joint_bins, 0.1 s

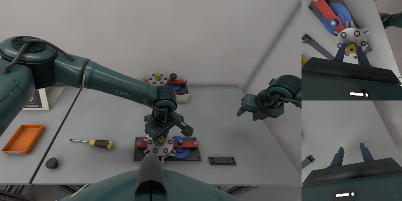R joints 60 74 -73 108 -118 72 60, 460 -398 118, 29 -13 -95, -38 -93 1, 50. L joints 93 5 -113 98 -91 68 -46, 369 -36 95, 0 0 -100, -66 76 0, 35. Torso joints 496. Base. Head 0 46. Camera 110 0 566, 70 0 -72, 0 -100 0

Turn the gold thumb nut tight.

128 128 128 128 128 128 128 115 127 128 129 128 128 128 167 82 128 128 128 128 128 128
